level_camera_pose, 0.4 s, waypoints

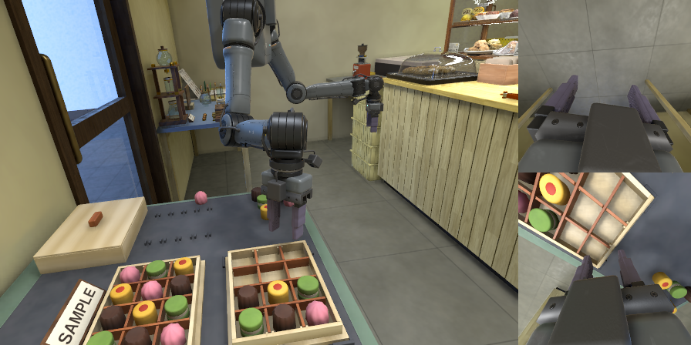R 27 369 559, -7 99 -10, -79 1 61, 49. L 520 430 1488, 0 100 0, -14 0 -99, 94. Base. Camera 1369, -3 39 92, 100 8 0
R507592390493599490421501561049 L630608622500600500486500401094 B500500500

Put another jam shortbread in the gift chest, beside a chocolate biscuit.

R498593429493599491421500561049
